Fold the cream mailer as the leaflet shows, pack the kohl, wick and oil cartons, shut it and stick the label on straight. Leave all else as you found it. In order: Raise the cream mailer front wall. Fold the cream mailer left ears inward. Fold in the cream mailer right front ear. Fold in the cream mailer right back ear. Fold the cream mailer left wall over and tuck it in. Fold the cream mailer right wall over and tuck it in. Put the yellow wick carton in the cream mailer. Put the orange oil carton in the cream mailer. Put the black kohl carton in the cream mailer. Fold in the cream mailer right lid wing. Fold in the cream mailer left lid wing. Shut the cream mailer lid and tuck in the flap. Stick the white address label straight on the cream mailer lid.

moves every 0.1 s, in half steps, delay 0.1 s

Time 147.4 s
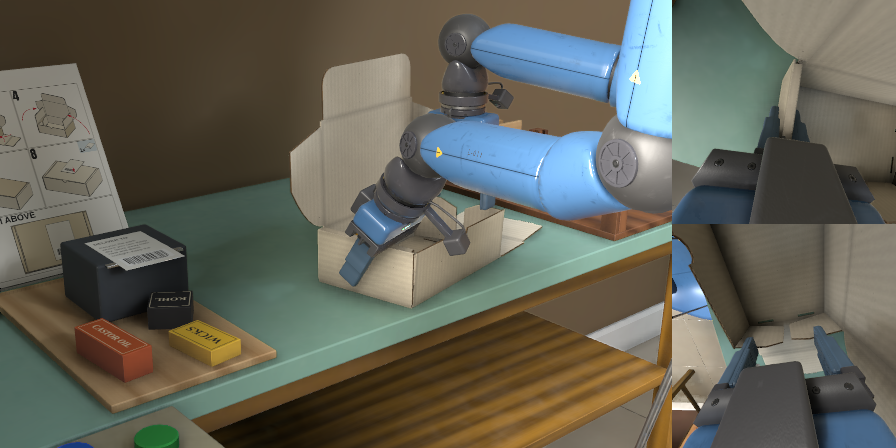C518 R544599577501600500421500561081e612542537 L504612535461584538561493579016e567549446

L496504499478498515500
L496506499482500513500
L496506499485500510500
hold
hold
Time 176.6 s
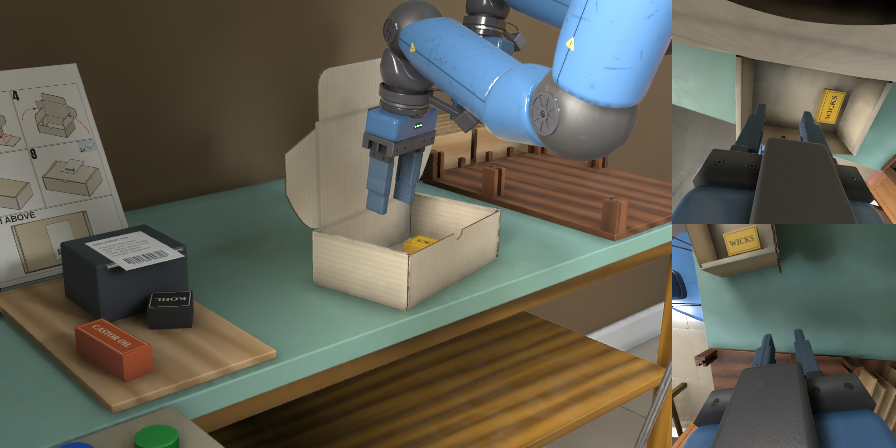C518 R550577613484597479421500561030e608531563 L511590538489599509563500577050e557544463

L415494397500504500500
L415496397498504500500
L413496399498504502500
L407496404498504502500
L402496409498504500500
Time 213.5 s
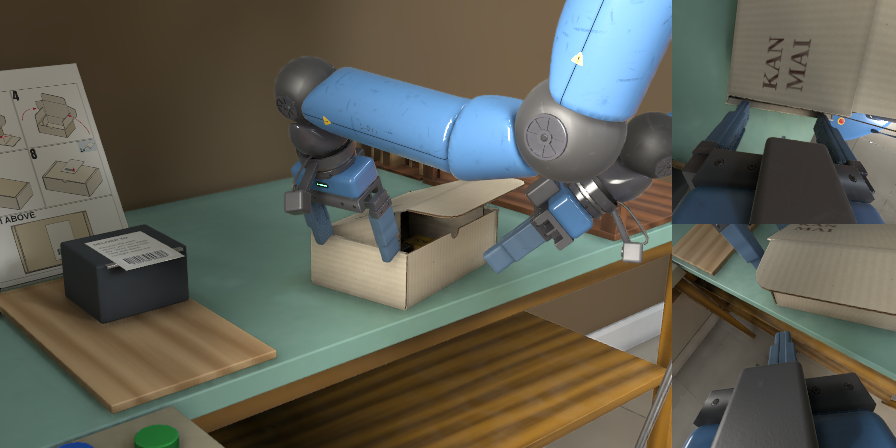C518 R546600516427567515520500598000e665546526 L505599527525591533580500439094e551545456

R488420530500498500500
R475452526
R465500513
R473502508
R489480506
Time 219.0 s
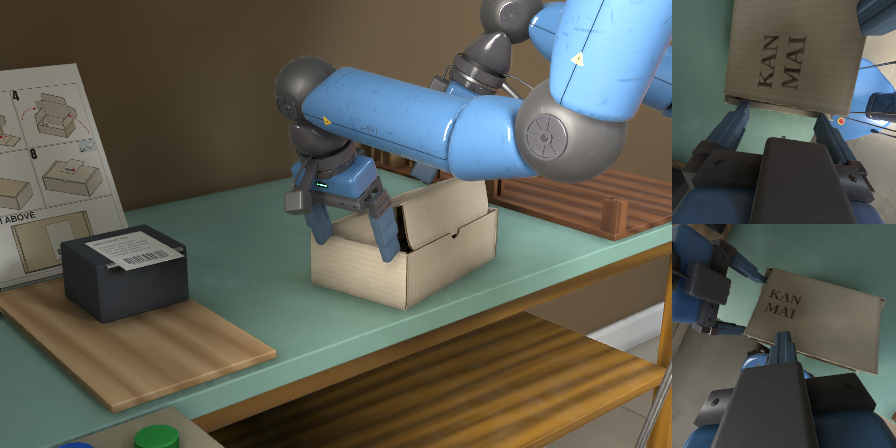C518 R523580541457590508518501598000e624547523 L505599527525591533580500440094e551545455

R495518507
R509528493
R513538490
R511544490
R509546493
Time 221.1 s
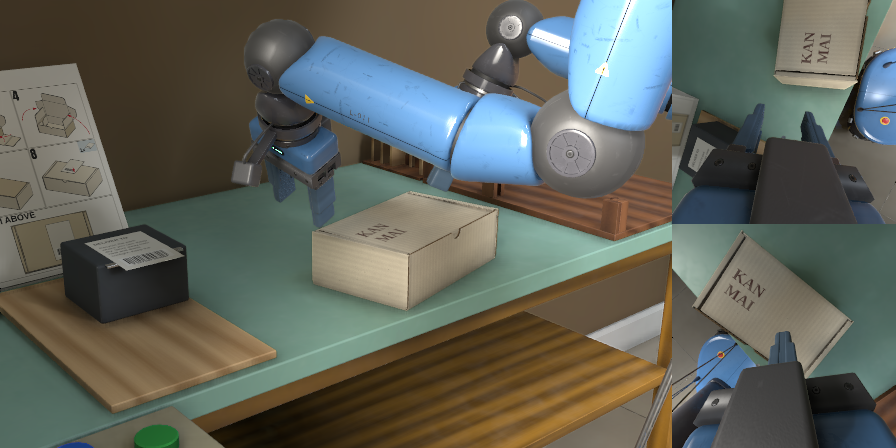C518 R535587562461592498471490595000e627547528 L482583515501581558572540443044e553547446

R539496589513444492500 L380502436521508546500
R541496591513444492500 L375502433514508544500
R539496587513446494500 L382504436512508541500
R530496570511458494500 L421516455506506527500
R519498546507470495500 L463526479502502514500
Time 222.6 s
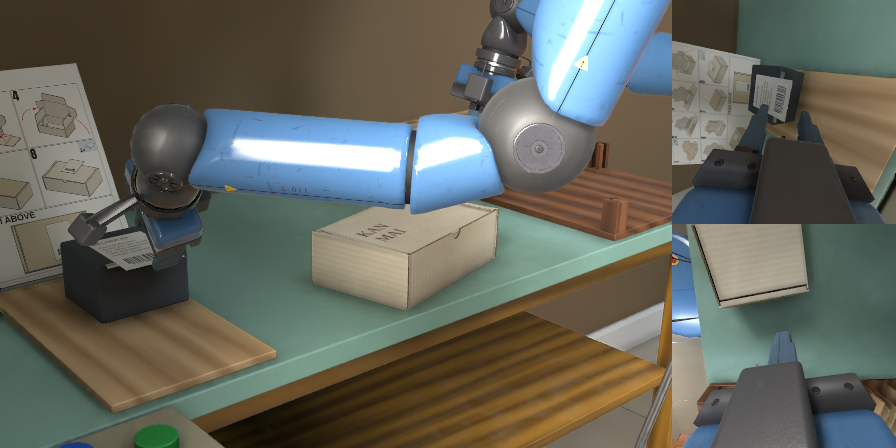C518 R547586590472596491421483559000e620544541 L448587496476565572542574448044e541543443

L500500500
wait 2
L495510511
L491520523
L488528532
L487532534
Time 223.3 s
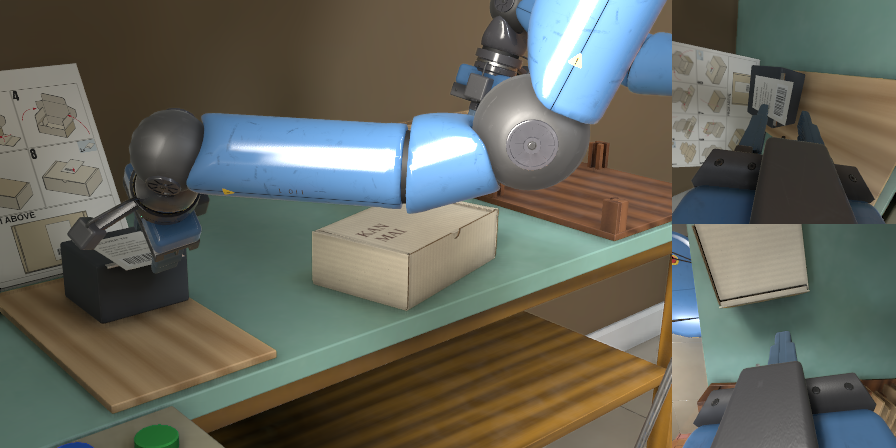C518 R547586590472596491421483559000e620544541 L446590500476565572542574448044e538542444

L488526528
L493516519
L497506508
hold
hold
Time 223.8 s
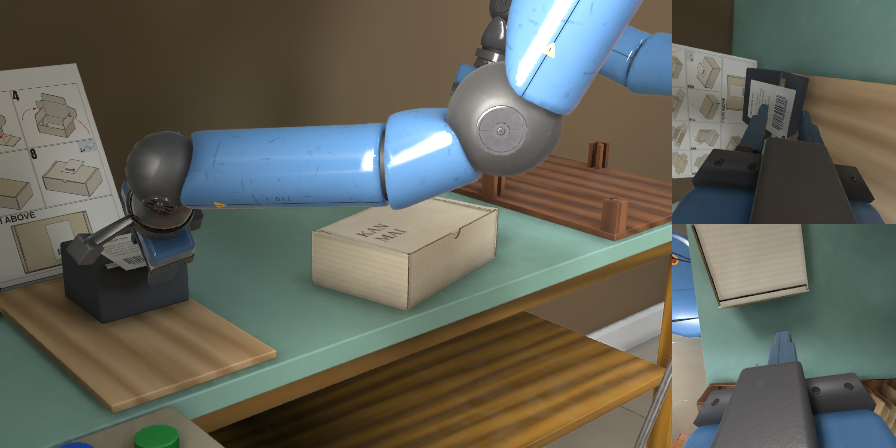C518 R547586590472596491421483559000e620544541 L444595505476565572542574448044e535541446

hold
L496494503500500500460
L495488507500500500460
L493486509500500500460
L495488509
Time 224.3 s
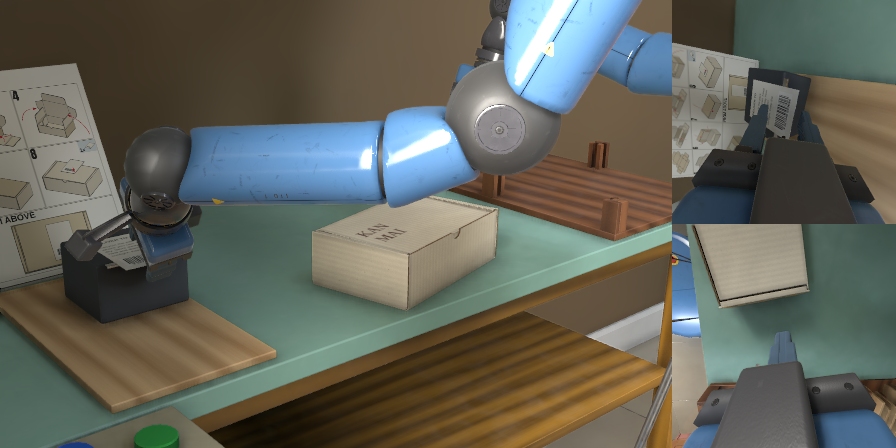C518 R547586590472596491421483559000e620544541 L443594506476565572542574448044e534540447

L497492505500500500460
L495492507500500502471
L493500509500500502500
L499504504
hold
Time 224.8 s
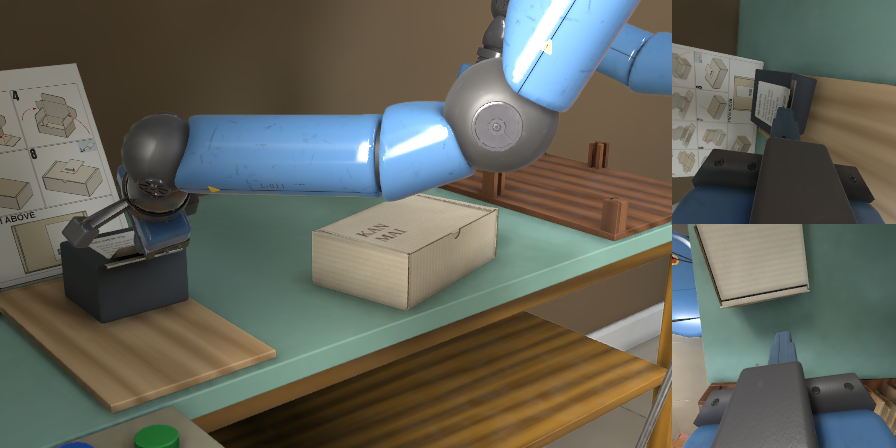C518 R547586590472596491421482559000e620544541 L443591507475564573541575448000e534540447

hold
L502492500
R498500500 L502468500
L502434500
L502414500
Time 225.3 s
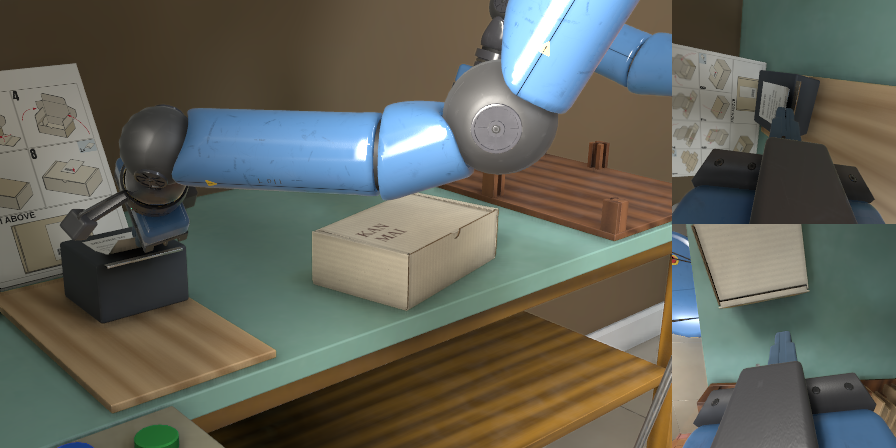C518 R547586591472596491421483559000e620544541 L442586507476565572542574448000e535541447

L502422500
L502446500
L500474500
hold
hold
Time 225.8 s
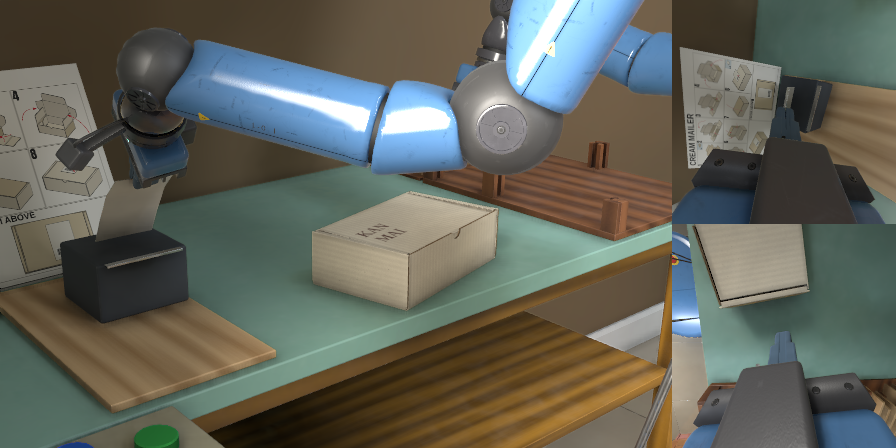C518 R547586590472596491421483559000e620544541 L443571507475565572542574447000e535541447

hold
L522498511500498500500
L546500526500496500500
L575502546500494500500
L598502561500492500500
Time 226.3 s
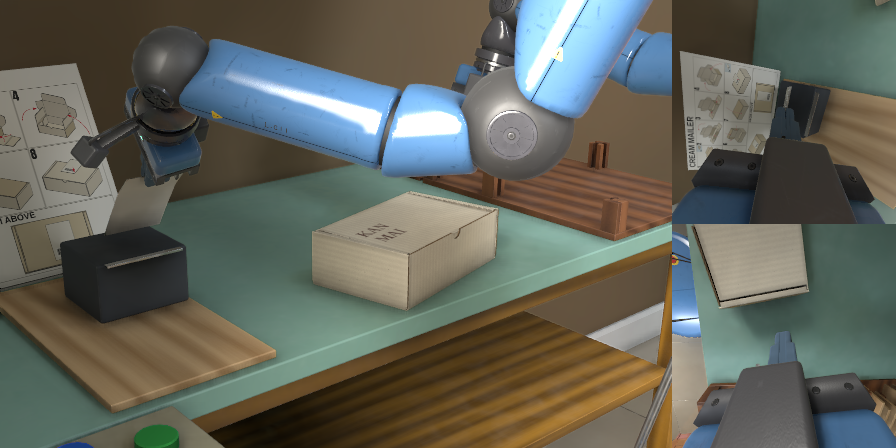C518 R547586590472596491421483559000e620544541 L449571511474565571543574448000e543544447

L608502565500490500500
L608500563502490500500
L608500563502490500500
L608502563500490500500
L608502565500492500500
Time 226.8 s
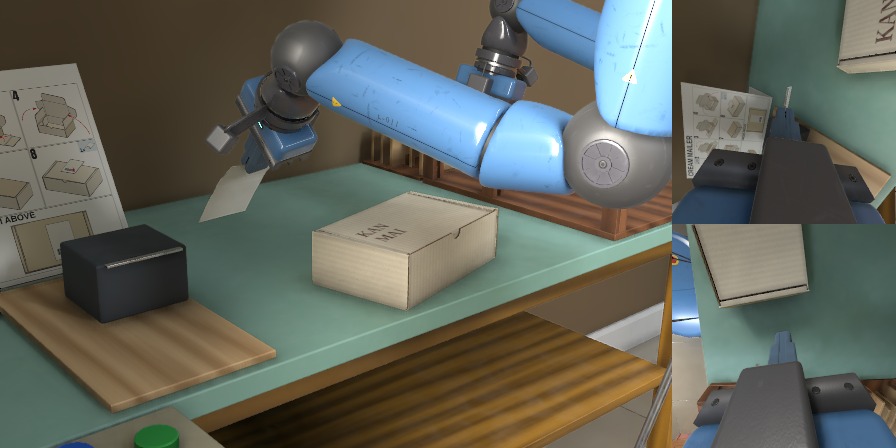C518 R547586590472596491421483559000e620544541 L476572527468565569547574452000e561548445

L608502565502492500500
L608502563502490500500
L608500563502490500500
L608502565500492498500
L602502562500492498500
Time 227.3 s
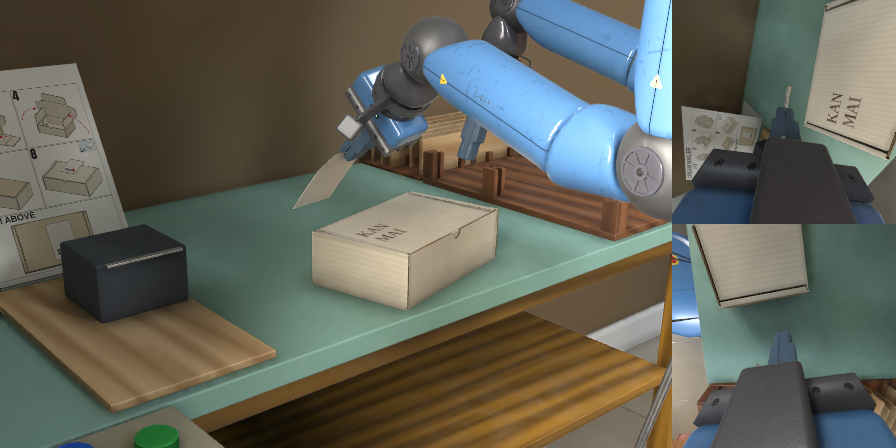C518 R547586590472596491421483559000e620544541 L509572547460565565551575458000e571549440

L582500549502494500500
L557500534502496500500
L529500516
hold
hold
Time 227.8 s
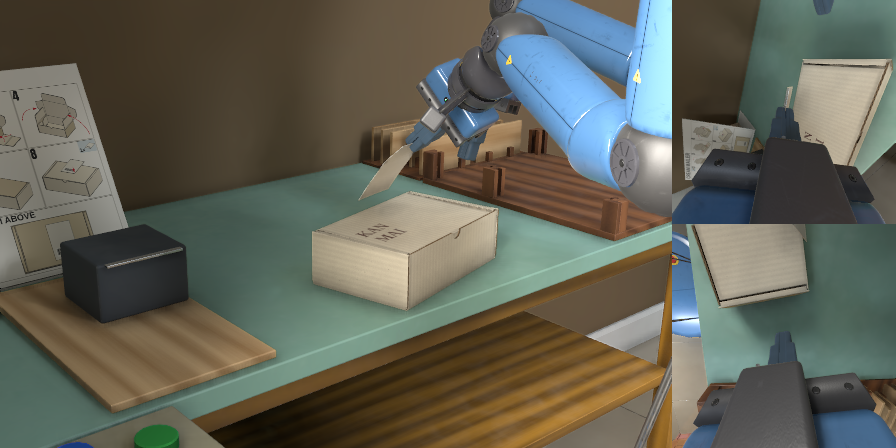C518 R547586590472596491421483559000e620544541 L525572557458564564553575460000e570549443

L498500500
hold
L502508500
L504524497498498500500
R491500491498500500500 L511540490
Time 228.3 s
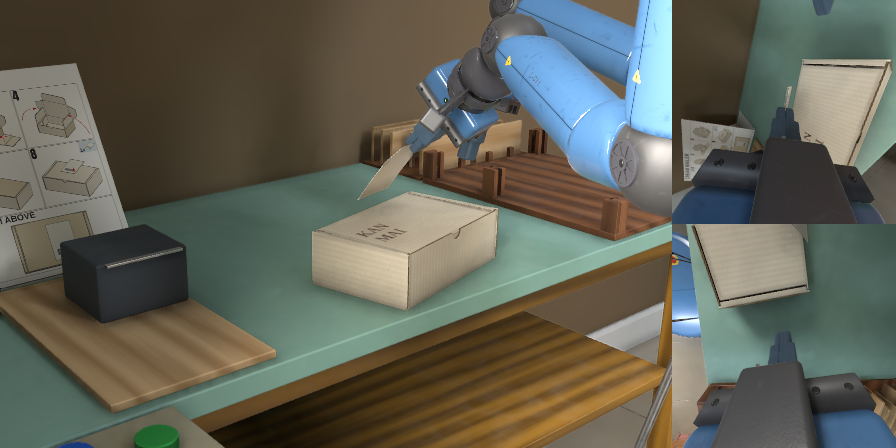C518 R547586590472596491421483559000e620544541 L525574557458564564554574460000e571549443

R472500476494500499500 L522548483
R451500456488498500500 L527554478
R430502437482498501500 L527558478
R419502427480498499500 L522554483
R416502423480498499500 L513544492
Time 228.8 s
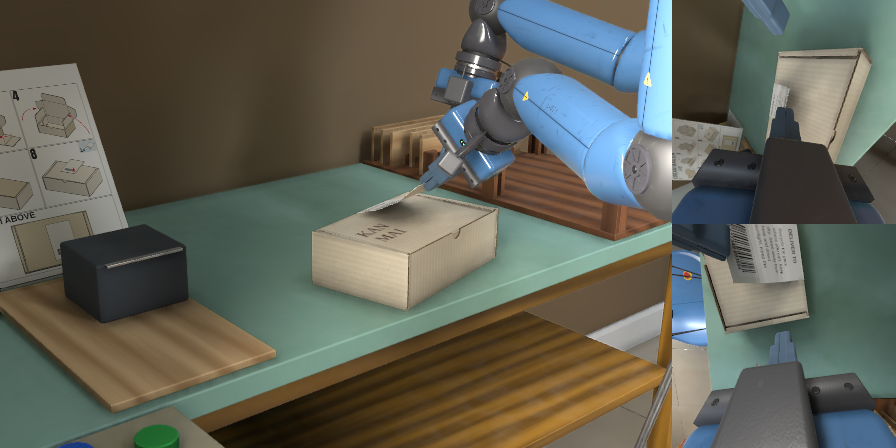C518 R535587579473594480420489559000e612541542 L531588552457565563554574460000e572549436

R417506425480498499500 L505530495
R421512428480498499500
R440526448486500500500 L502504498
R470546476492500501500 L502504500500500498500
R491548493
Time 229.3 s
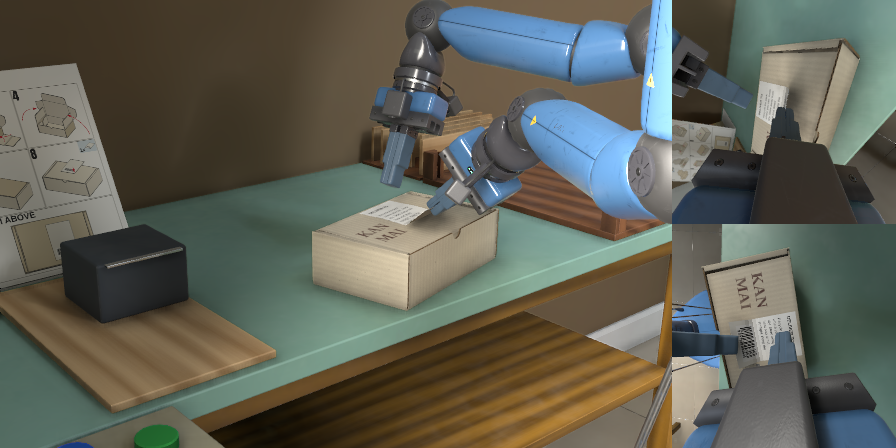C518 R515592562475590465419500559000e599535544 L532593551457564564553575461000e572549436

R498532502
R500516502
hold
hold
R509496507
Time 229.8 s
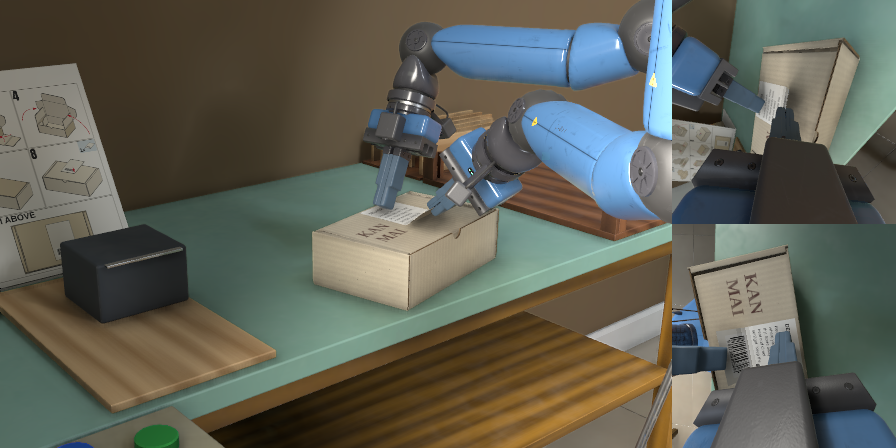C518 R514597561474590464419500559000e599535544 L532593551457564564553575461000e572549436

R522484515
R546484528
R566496537
R566506537
R553510529
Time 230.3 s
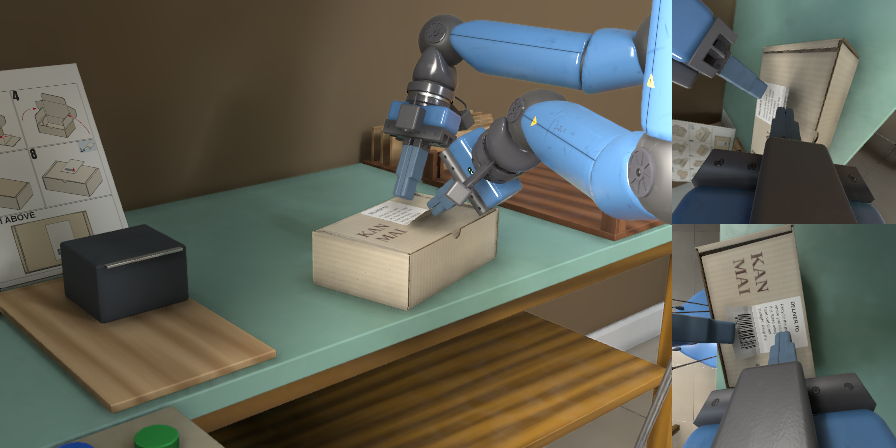C518 R526595568474590464419500559000e608539544 L532593551457564564553575461000e572549435

R529516516
R507518505 L500500500
R500512500 L500496500
L498490500
L498486502
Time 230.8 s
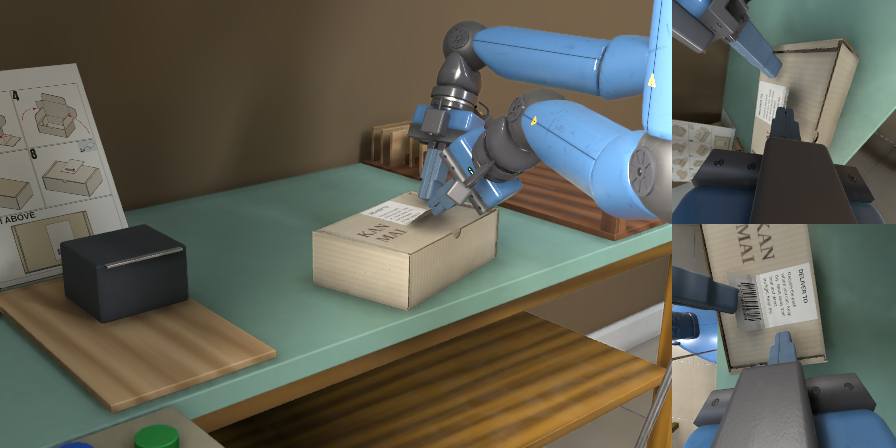C518 R531597571474590464419500559000e610540544 L533593551457564564554575461000e572549436

L498486502
L498492502
hold
L500498500
hold
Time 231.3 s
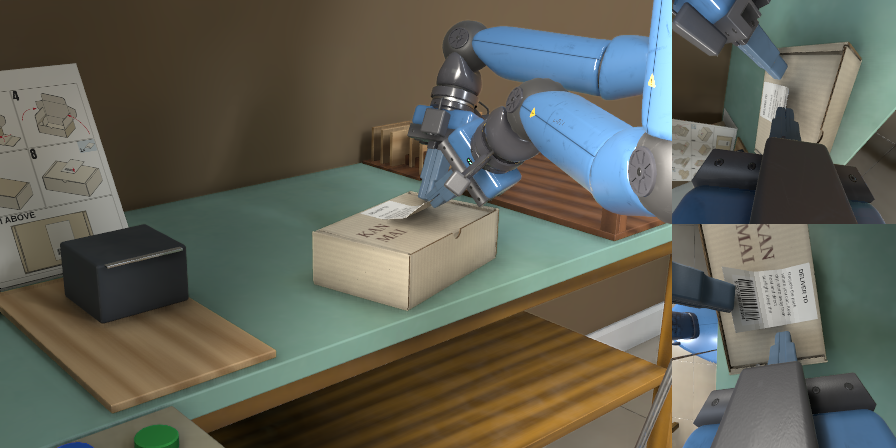C518 R531597571474590464419500559000e610540544 L532590551457564563554574461000e572549436

L500498500
L498492502
L494484503
L493478505
L491474507
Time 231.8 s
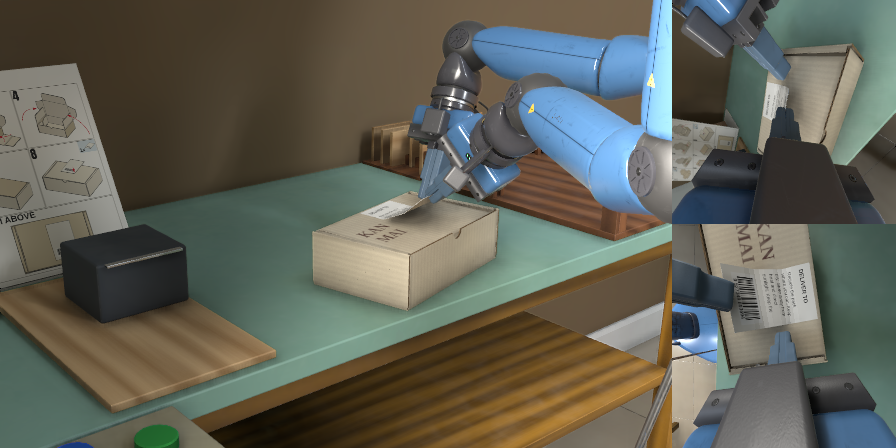C518 R531597571474590464419500559000e610540544 L531588552457564564554574461000e572549437

L491474507
L493478505
hold
L498496502
L498500502
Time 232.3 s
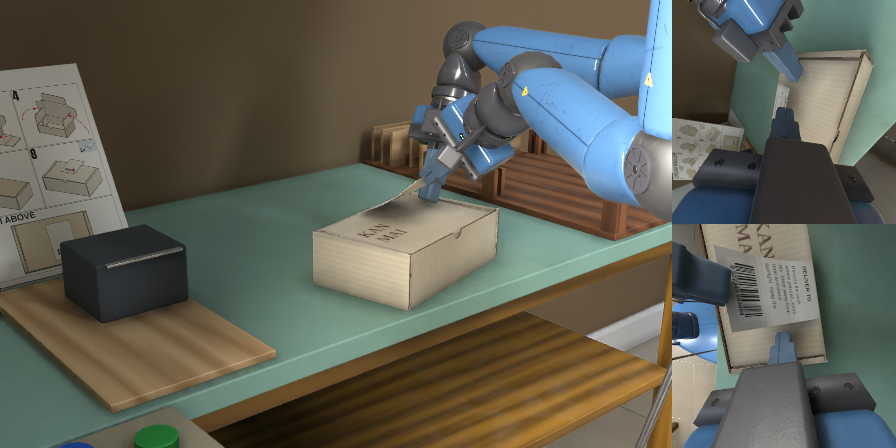C518 R531597571474590464419500559000e610540544 L530583553457565563554574461000e572549438

hold
hold
hold
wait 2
L498502502
hold
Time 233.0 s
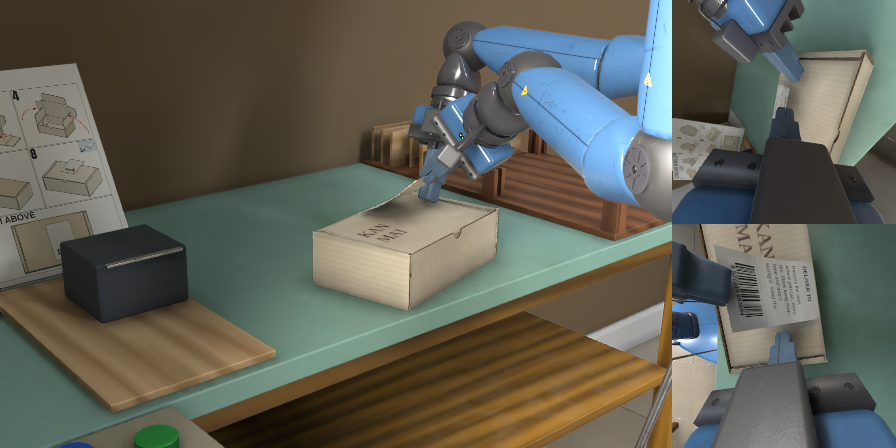C518 R531597571474590464419500559000e610540544 L530583553457565563554574461000e572549438

hold
hold
L502488498
L505480495
L513498492
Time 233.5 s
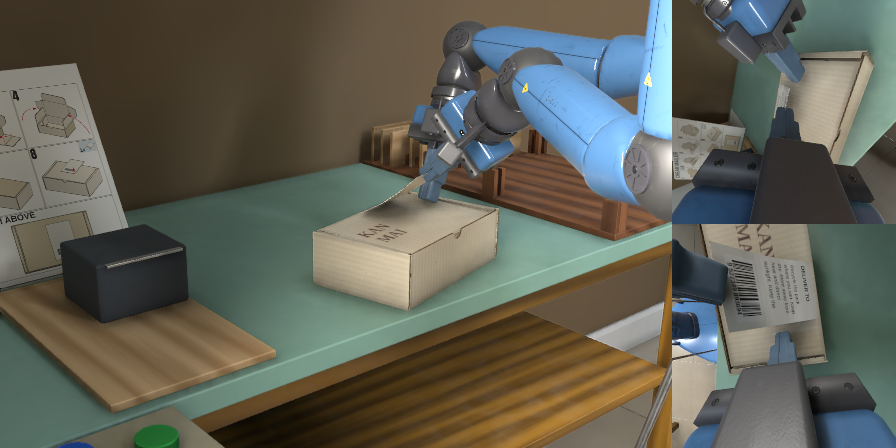C518 R531597571474590464419500559000e610540544 L530581553457565563554574461000e572549438

L517522490
L517540490
R498506498 L513546490
R489492493 L509544493
R474476486 L506536497
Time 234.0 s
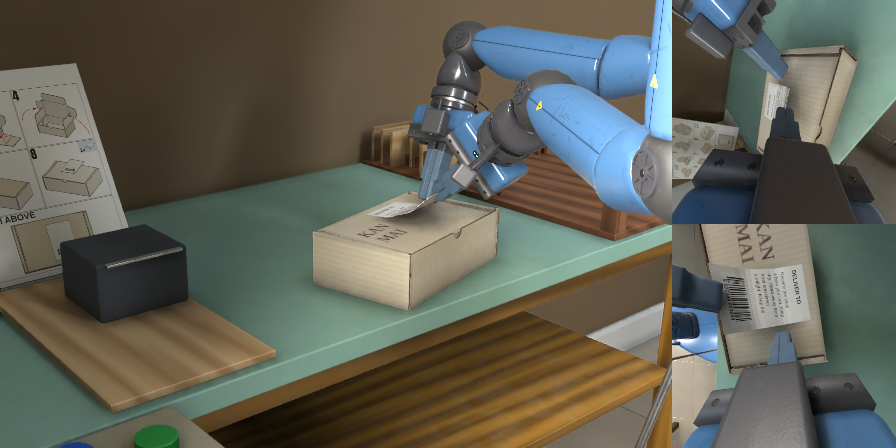C518 R530596570474590464419500559000e610540544 L534590550457565563554574460000e572549434

R447476471 L502520498
R432488461
R438504464
R454516474
R476522487
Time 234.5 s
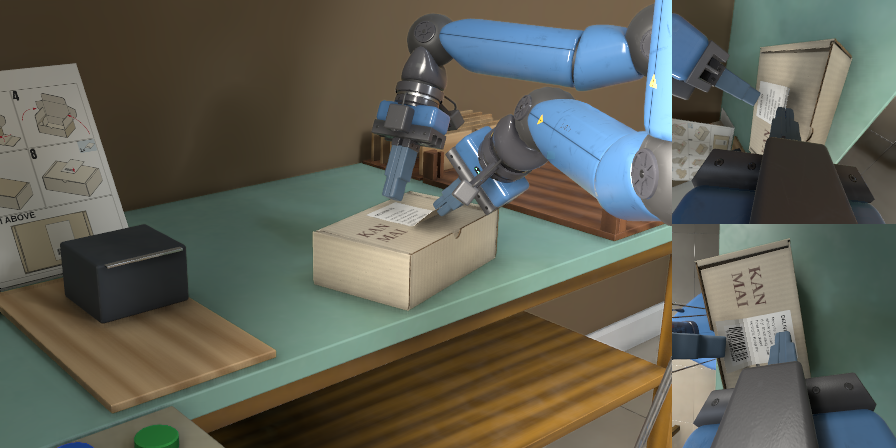C518 R515595562474590464419500559000e600535544 L534593550457565563554574461000e573549434

R493522497
hold
R502512500
hold
hold
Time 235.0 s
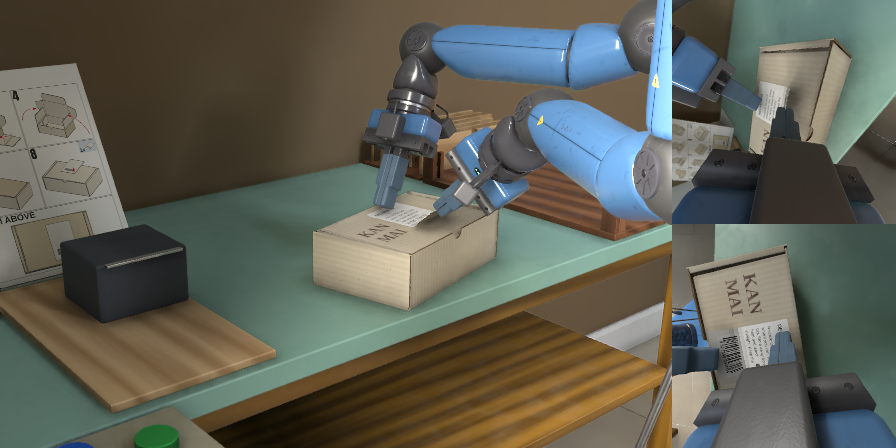C518 R515597561474590464419500559000e599535544 L534593550457565563554574461000e573549434

L502498502500500500514
hold
hold
hold
hold
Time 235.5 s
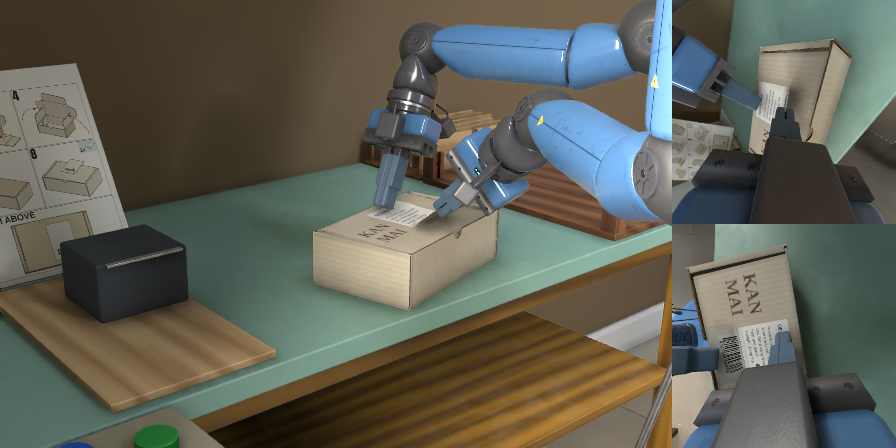C518 R515597561474590464419500559000e599535544 L534593550457565563554574461014e572549434

hold
L509490493
L522474483
L516472488496504503500
L493486509493510507500
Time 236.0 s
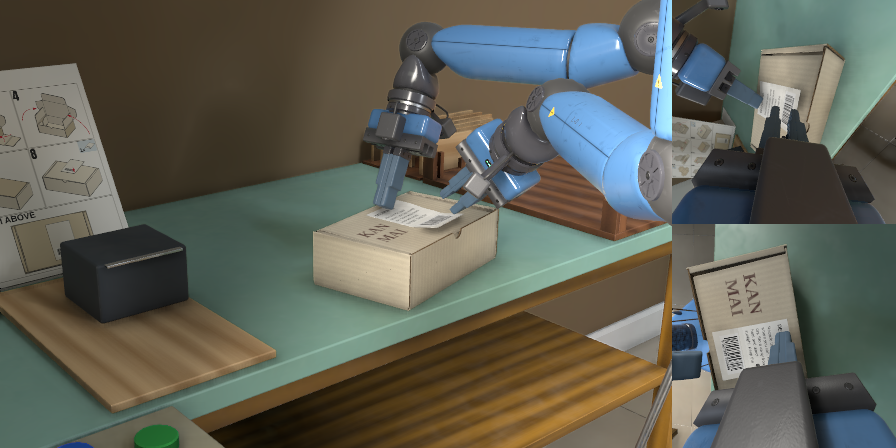C518 R514597561474590464419500559000e599535544 L538588547458565563553574459014e573549431

L466504531490516512500
L446514546486522514500
L442520547486520514500
L451526539491514509500
L467528525495508505500
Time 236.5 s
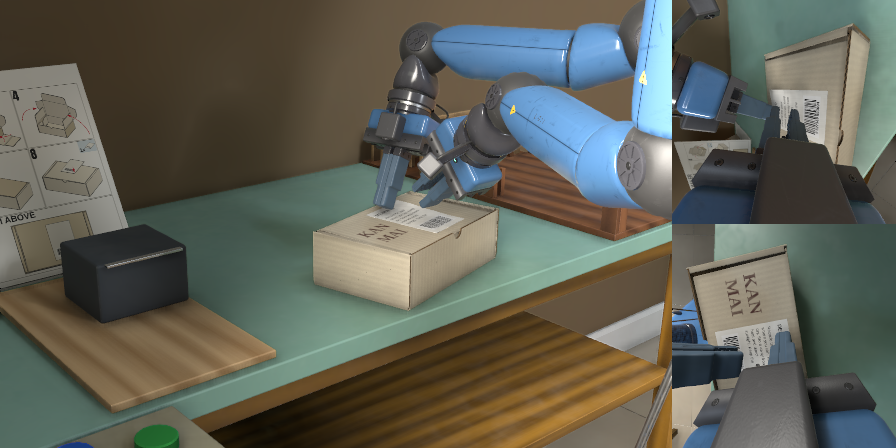C518 R514597561474590464419500559000e599535544 L526592557461567563537574444014e570549443

L483524510
L505516495
L527508480
L542506468
L548506465
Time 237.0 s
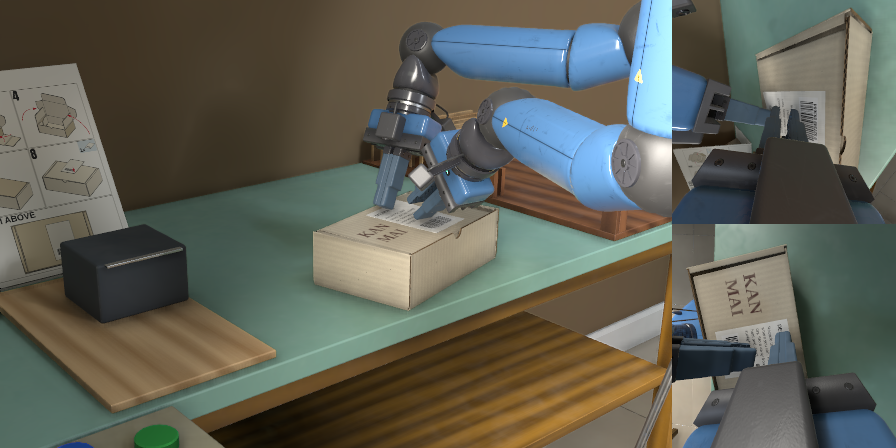C518 R515597561474590464419500559000e599535544 L529596555460567563535575443014e571549441

L538498472
L522482483
R502504500 L507476495
R504492499 L502488500
R515486492
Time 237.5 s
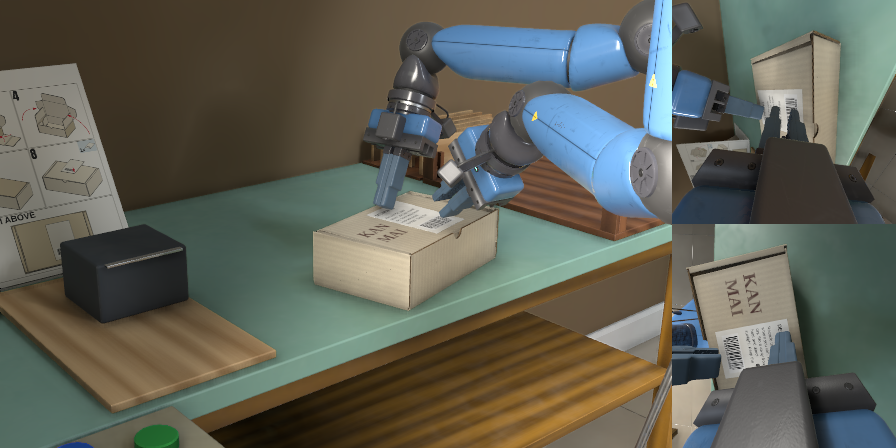C518 R515596561474590464419500559000e600535544 L535592551461567563535574443014e572549435

R531490477
R533504475
R518514487
R504516497
hold
